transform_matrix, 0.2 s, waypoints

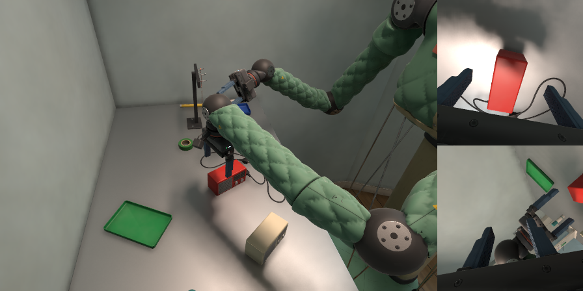R 703 -292 265, 85 49 -22, -40 29 -87, 51. L 767 -127 127, 0 0 -100, 37 -93 0, 110. Camera 921 523 743, -18 -75 -63, -97 23 0
right matrix: 0.359 -0.395 0.846 0.703 -0.824 0.292 0.486 -0.292 -0.439 -0.871 -0.221 0.265; gripper: 0.051
left matrix: 0.929 0.371 -0.002 0.767 0.371 -0.929 -0.003 -0.127 -0.003 0.003 -1.000 0.127; gripper: 0.110

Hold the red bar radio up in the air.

right matrix: 0.359 -0.395 0.846 0.703 -0.823 0.293 0.486 -0.292 -0.439 -0.871 -0.220 0.265
left matrix: 0.929 0.370 -0.002 0.767 0.370 -0.929 -0.003 -0.126 -0.003 0.002 -1.000 0.108; gripper: 0.096
